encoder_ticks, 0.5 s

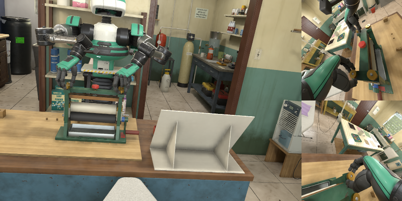R joints 85 23 -82 75 46 -95 89, 611 -127 280, 1 -1 -100, 76 -65 1, 26, tips 14 25 124, 23 66 124, 7 66 125, -10 41 57, -22 40 52. L joints 75 31 -61 65 88 -71 -33, 608 124 278, 0 0 -100, -50 86 0, 26, tips 14 -27 124, 24 -67 126, 6 -67 125, -10 -42 57, -22 -41 52. Torso joints 427. Base. Camera 1789 88 630, -94 14 -31, 11 99 12
3017,2306,1114,2897,2572,972,3057,26,14,25,124,23,66,124,7,66,125,-10,41,57,-22,40,52,2896,2400,1352,2787,3049,1246,1674,26,14,-27,124,24,-67,126,6,-67,125,-10,-42,57,-22,-41,52,427,0,0,2048

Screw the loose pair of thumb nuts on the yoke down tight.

2992,2482,1147,2988,2804,1342,2365,36,15,22,124,23,71,126,7,71,125,-10,40,64,-21,39,58,2890,2424,1287,3016,2593,1175,2586,36,15,-22,124,24,-71,125,6,-72,125,-10,-40,66,-22,-39,59,426,0,0,2048
